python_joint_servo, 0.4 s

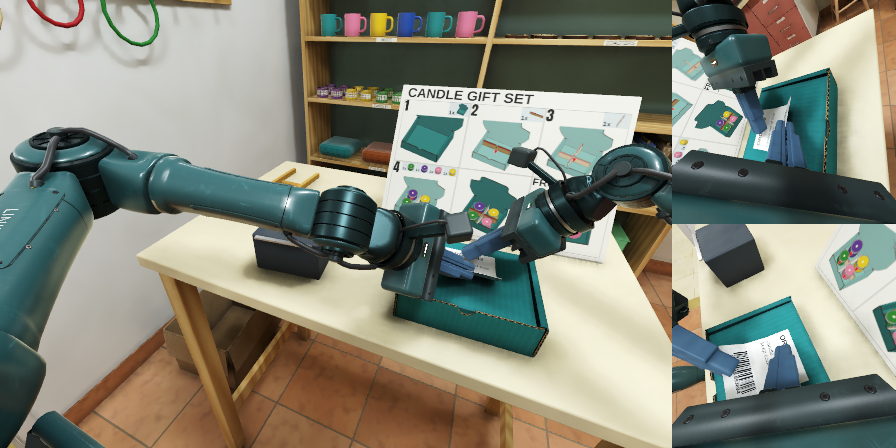R joints 99 27 -98 78 -57 54 -40, 557 6 72, 10 65 -76, 99 -14 1, 0. L joints 100 44 -101 122 -129 37 -4, 487 16 84, 57 -63 -53, -70 -3 -71, 0. Torso joints 240. Base. Head 25 32. Camera 111 37 369, 77 35 -53, 42 -91 0
right.servo_j([1.729, 0.463, -1.707, 1.370, -0.999, 0.939, -0.690])
right.gripper.move(0.000)
left.servo_j([1.739, 0.776, -1.758, 2.134, -2.258, 0.647, -0.072])
left.gripper.move(0.000)
torso.move(0.240)
base.move(0.000, 0.000, 0.000)
head.move(0.430, 0.562)

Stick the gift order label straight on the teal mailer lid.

right.servo_j([1.713, 0.463, -1.711, 1.369, -1.007, 0.927, -0.697])
left.servo_j([1.753, 0.771, -1.761, 2.115, -2.222, 0.638, -0.098])
left.gripper.move(0.012)
